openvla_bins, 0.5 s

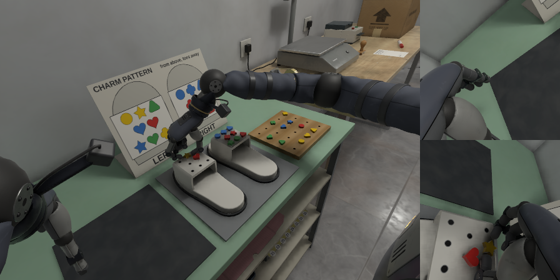R -67 50 661, 7 82 57, -93 27 -26, 14, tips 19 26 107, 18 66 107, 6 44 66, -10 42 59, -22 41 54. L -225 158 364, 10 81 58, 68 37 -63, 96, tips 15 12 123, 21 -103 125, 4 -106 126, -13 -107 121, -28 -104 102. Camera 491, -10 -81 -58

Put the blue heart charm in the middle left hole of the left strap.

127 124 125 128 128 128 45 127 128 127 127 129 128 128 127 135 128 129 130 127 128 130 128 128 128 128 128 128 255 128 128 128 128 128 128 128 128 128 128 128 128 128 128 128
